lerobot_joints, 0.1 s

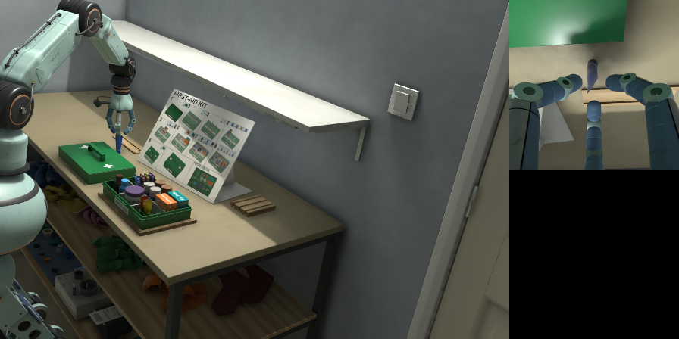R joints -34 46 78 -5 50 -19, 483 340 88, 0 0 -100, 55 83 0, 31, tips 0 -24 147, 20 12 146, -20 11 146. Torso joints 285. Base. Camera -406 -1406 779, 63 68 -38, 77 -63 14
{"j1.pos": -34.1, "j2.pos": 46.2, "j3.pos": 77.6, "j4.pos": -5.2, "j5.pos": 50.4, "j6.pos": -19.2, "grip.pos": 22, "thumb_x.pos": 0.0, "thumb_y.pos": -24.0, "thumb_z.pos": 146.7, "index_x.pos": 20.3, "index_y.pos": 12.2, "index_z.pos": 146.3, "middle_x.pos": -20.0, "middle_y.pos": 11.5, "middle_z.pos": 146.4, "t1.pos": 285.5, "forward.pos": 0.0, "left.pos": 0.0, "turn_left.pos": 0.0}

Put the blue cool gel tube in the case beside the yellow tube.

{"j1.pos": -34.1, "j2.pos": 47.4, "j3.pos": 78.0, "j4.pos": -5.5, "j5.pos": 48.6, "j6.pos": -19.2, "grip.pos": 22, "thumb_x.pos": 0.0, "thumb_y.pos": -24.0, "thumb_z.pos": 146.7, "index_x.pos": 20.2, "index_y.pos": 12.3, "index_z.pos": 146.2, "middle_x.pos": -20.6, "middle_y.pos": 11.7, "middle_z.pos": 146.2, "t1.pos": 285.5, "forward.pos": 0.0, "left.pos": 0.1, "turn_left.pos": 0.0}
